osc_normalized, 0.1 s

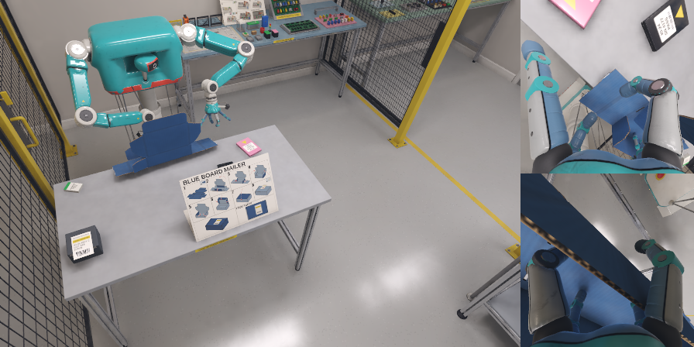R 339 -52 857, 36 1 -93, -5 100 -1, 99, tips 0 -57 122, 56 0 123, 0 55 123, -57 0 123. L 377 277 980, 33 -5 -94, 94 9 33, 47, tips 0 30 111, 94 0 110, 0 -30 111, -95 0 110. Base. Camera 1775 -200 2185, -59 33 -74, 44 90 5

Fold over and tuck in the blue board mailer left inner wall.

[0.003, -0.001, -0.006, -0.003, -0.058, 0.000, -0.58, 0.000, 0.000, 0.000, 0.000, 0.000, 0.000, 0.000, 0.006, 0.000, 0.000, 0.000, 0.000, 0.066, 0.025, 0.039, 0.050, -0.075, -0.073, 0.26, 0.000, 0.000, 0.000, 0.000, 0.000, 0.000, 0.000, 0.000, 0.000, 0.000, 0.000, 0.000, 0.000, 0.000, 0.000]
